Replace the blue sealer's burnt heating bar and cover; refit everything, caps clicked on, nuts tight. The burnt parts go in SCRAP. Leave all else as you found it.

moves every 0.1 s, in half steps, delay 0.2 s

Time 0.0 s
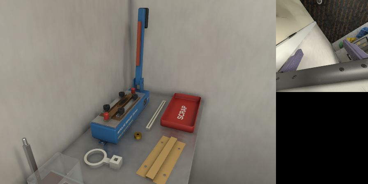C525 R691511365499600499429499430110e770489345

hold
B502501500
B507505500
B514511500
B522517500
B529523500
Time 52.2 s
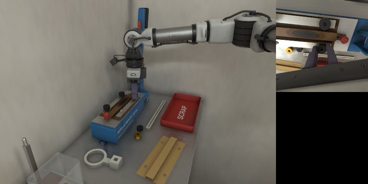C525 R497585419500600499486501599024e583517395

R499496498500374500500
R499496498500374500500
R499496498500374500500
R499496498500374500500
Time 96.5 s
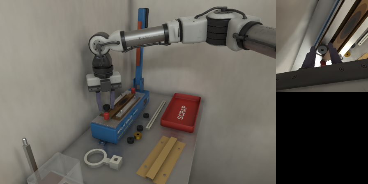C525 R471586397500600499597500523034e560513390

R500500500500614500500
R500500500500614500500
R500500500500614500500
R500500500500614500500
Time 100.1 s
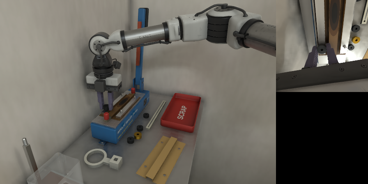C525 R471586397500600500600500497024e560512390

R498500501500460500500
R498500501500486500500
R500500500
hold
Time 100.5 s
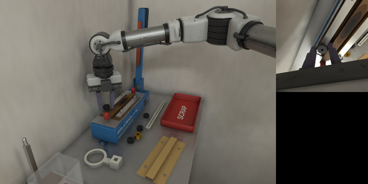C525 R471586397500600499594501533034e560513390

hold
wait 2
R500500500500544500500
R500500500500588500500
R500500500500612500500
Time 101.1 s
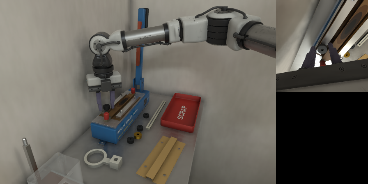C525 R471586397500600499597500525034e560513390

R500500500500614500500e499494498
R500500500500614500500
R500500500500614500500
R500500500500614500500
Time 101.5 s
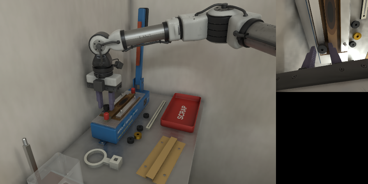C525 R471586397500600500586500449034e560511390

R500500500500608500480
R500500500498576501500
hold
R500500500500470500500
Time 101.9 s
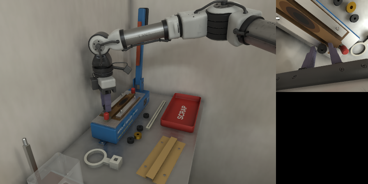C525 R471586397500600499533499405033e559509389

R500500500502418499500
R500500500500390500500
R500500500500386500500
R500500500500386500500
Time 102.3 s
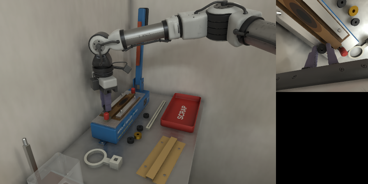C525 R471586397500600499569499427024e559510389

R498500501500386500500
R498500501500386500500
R498500501500392500510
R498500501500424500500
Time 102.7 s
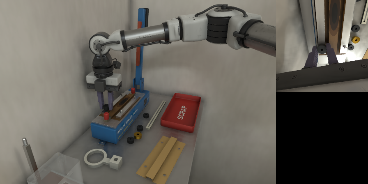C525 R471586397500600499600500498024e560513390

hold
R500500500500530500500
R500500500500582500500
R500500500500610500500
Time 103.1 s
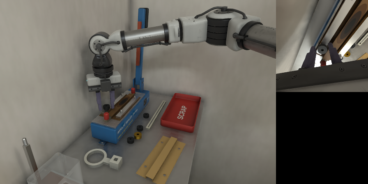C525 R471586397500600499597500523034e560513390

R500500500500614500500
R500500500500614500500
R500500500500614500500e499494498
R500500500500614500500
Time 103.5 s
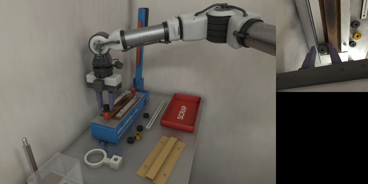C525 R471586397500600499586499449034e559511389

R500500500500608500480
R500498500500576500500
hold
R500500500500470500500
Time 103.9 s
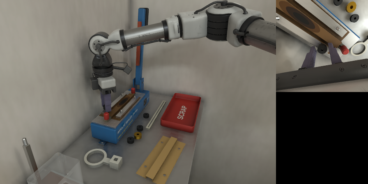C525 R471586397500600499533499405030e559509389

R500500500500418500500
R500500500500390500500
R500500500500386500500
R500500500500386500500
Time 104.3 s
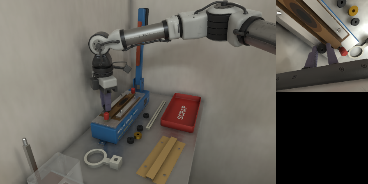C525 R471586397500600499568499427024e559510389

R498500501500386500500
R498500501500386500500
R498500501500392500510
R498500501500424500500
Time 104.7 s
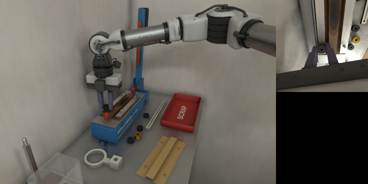C525 R471586397500600499600500497024e560513390

hold
R498502501500530500500
R498502501500582500500
R498500501500610500500
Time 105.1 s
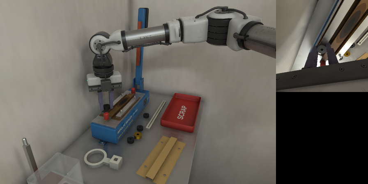C525 R472586397500600499597500523024e560513390

R498500501500616500500
R498500501500616500500
R500500500500616500500
R500500500500616500500
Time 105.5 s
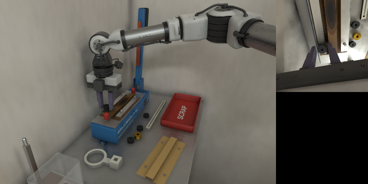C525 R471586397500600499586500449034e560511389

R500500500500608500480e499494498
R500502500500576500500
hold
R500500500500470500500
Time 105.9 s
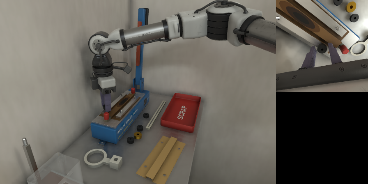C525 R471586397500600500533499406034e559509389

R500498500500418500500
R500498500500392500500
R500498500500386500500
R500498500500386500500
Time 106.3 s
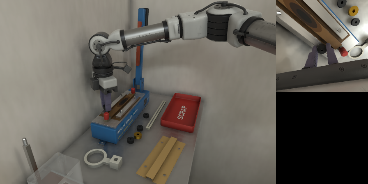C525 R471586397500600499568499427023e560511389

R500498500500386500500
R498498501500386500500
R498498501500392500511
R498498501500424500500
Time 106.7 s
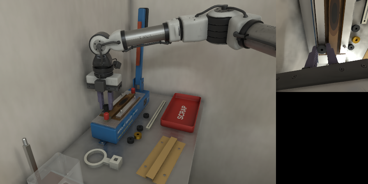C525 R471586397500600499600500497023e560513390

hold
R500500500500530500500
R500502500500580500500
R500500500500608500500
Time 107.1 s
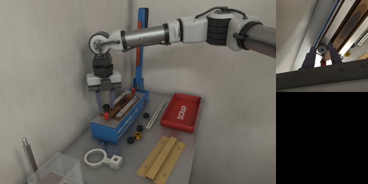C525 R471586397500600499597500523034e560513390

R500500500500614500500
R500500500500614500500
R500500500500614500500
R500500500500614500500
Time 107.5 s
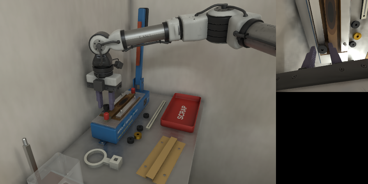C525 R471586397500600499586500449034e560511390

R500500500500608500480
R502500499500576500500
R500500500
R500500500500470500500
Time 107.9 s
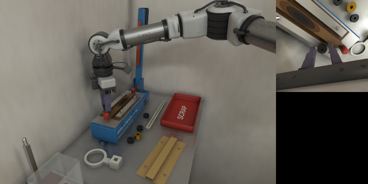C525 R471586397500600500533500406034e559509389

R500500500500420500500
R500500500500392500500
R500500500500386500500
R500500500500384500500e501520504
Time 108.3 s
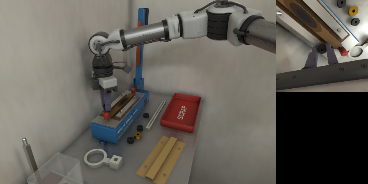C525 R471586397500600500568500427024e559510389

R500500500500384500500
R498500501500386500500
R498500501500392500511
R498500501500424500500
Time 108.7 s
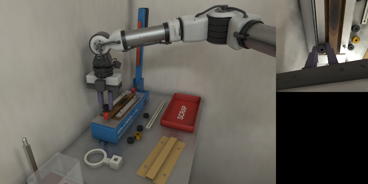C525 R471586397500600499600500498024e560513390

R498500501500460500500
hold
hold
hold
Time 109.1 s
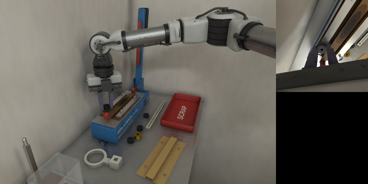C525 R471586397499600499594501533035e560514390

hold
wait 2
R500500500500544500500
R500500500500588500500
R500500500500612500500
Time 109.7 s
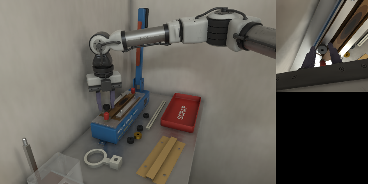C525 R471586397500600499597501524035e560514390

R500500500500612500500
R500500500500614500500
R500500500500614500500
R500500500500614500500
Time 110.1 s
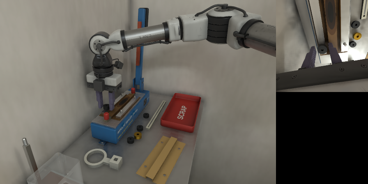C525 R471586397500600500586500449035e560511390

R500498500500608500480
R500498500498576501500
R500500500
R500500500500470500500
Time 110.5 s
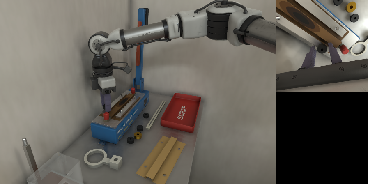C525 R471586397500600500533500405031e559509389

R500500500502418499500
R500500500500390500500
R500500500500386500500
R500500500500386500500
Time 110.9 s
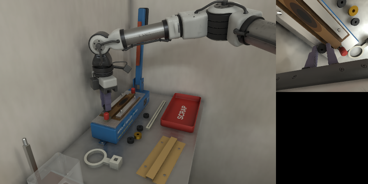C525 R471586397500600499568499427023e560510389

R500500500500386500500
R498500501502386499500
R498500501502392499511
R498500501500424500500
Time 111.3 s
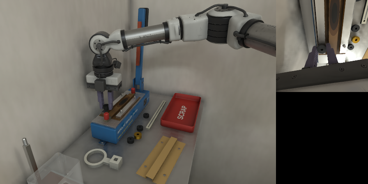C525 R471586397500600499600500497023e560512390

hold
R498500501500530500500
R498500501500582500500e497500500
R500502500500610500500
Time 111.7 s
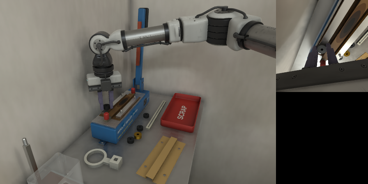C525 R471586397500600499597500523034e560513390

R500502500500614500500
R500500500500614500500
R500498500500614500500
R500500500500614500500
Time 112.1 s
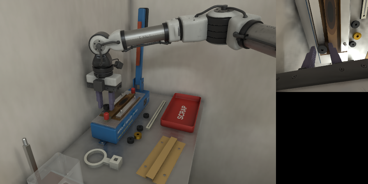C525 R471586397500600499586500449034e560512390

R500500500500608500480
R500500500500576500500
hold
R500500500500470500500
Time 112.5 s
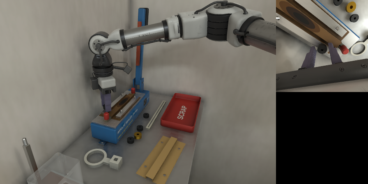C525 R471586397500600499533499405034e559509389

R500500500500418500500
R500500500500392500500
R500500500500386500500
R500500500500386500500
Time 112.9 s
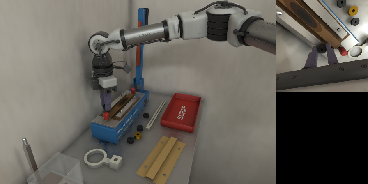C525 R471586397500600499568499427024e559511389

R501500502500386500500
R498500501500386500500
R498500501500392500511
R498500501500424500500
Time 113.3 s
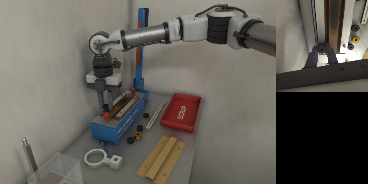C525 R471586397500600499600500497024e560513390

hold
R498500501500530500500
R500500500500580500500
R500500500500608500500
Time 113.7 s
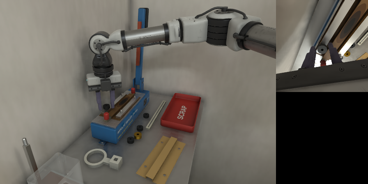C525 R471586397500600499597500523035e560513390

R500500500500614500500
R500500500500616500500
R500500500500614500500
R500500500500614500500e499494498
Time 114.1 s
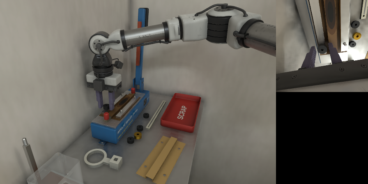C525 R471586397500600499586500449035e560511389

R500500500500608500480
R500500500500576500500
hold
R500500500500470500500
